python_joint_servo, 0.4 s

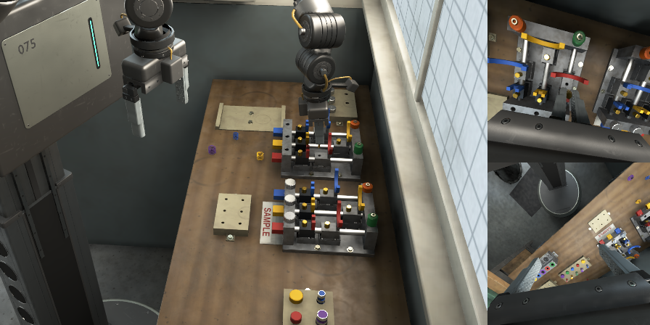R joints 134 -5 -96 119 -57 33 -138, 311 43 406, 0 0 -100, 0 100 0, 110. L joints 95 69 -122 110 -61 -15 -23, 421 491 114, 11 6 -99, 47 -88 0, 11. Torso joints 873. Base. Camera 875 -577 964, -42 65 -63, 84 54 0
right.servo_j([2.347, -0.090, -1.672, 2.079, -0.994, 0.571, -2.412])
right.gripper.move(0.110)
left.servo_j([1.653, 1.210, -2.128, 1.928, -1.058, -0.258, -0.409])
left.gripper.move(0.011)
torso.move(0.873)
base.move(0.000, 0.000, 0.000)

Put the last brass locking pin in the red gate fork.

right.servo_j([2.348, -0.090, -1.671, 2.080, -0.994, 0.571, -2.410])
left.servo_j([1.597, 1.201, -2.133, 1.883, -0.995, -0.275, -0.451])
left.gripper.move(0.000)
